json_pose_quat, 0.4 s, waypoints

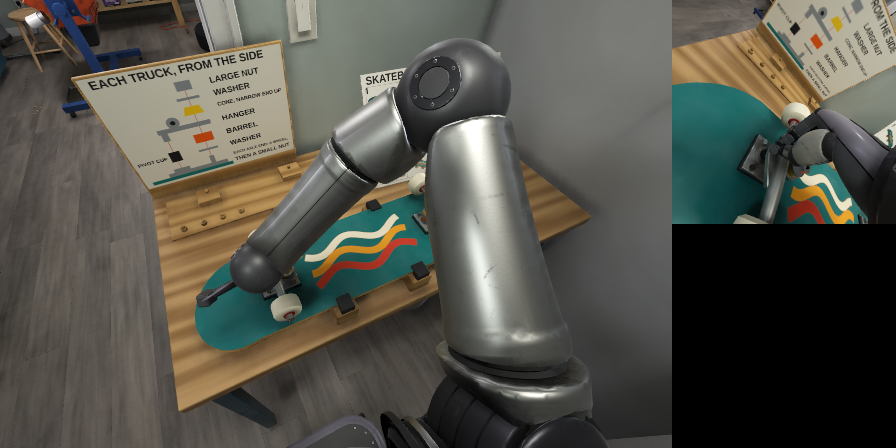R 445 -25 110, 0 0 -100, 99 -15 0, 0, tips 8 44 101, 16 33 102, 5 37 62, -9 34 55. Base. Head -25 52. Camera 119 -31 636, 56 -26 -79, -42 -91 0
{"arm": {"position": [0.445, -0.025, 0.110], "rotation": [0.000, 0.758, 0.652, 0.000], "gripper": 0.000, "thumb": [0.008, 0.044, 0.101], "index": [0.016, 0.033, 0.102], "middle": [0.005, 0.037, 0.062], "ring": [-0.009, 0.034, 0.055]}, "base": [0.000, 0.000, 0.000], "head": [-0.435, 0.906]}

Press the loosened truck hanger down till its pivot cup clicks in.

{"arm": {"position": [0.447, -0.027, 0.113], "rotation": [0.000, 0.751, 0.660, 0.000], "thumb": [0.010, 0.032, 0.104], "index": [0.017, 0.045, 0.106], "middle": [0.005, 0.037, 0.061], "ring": [-0.009, 0.034, 0.053]}}
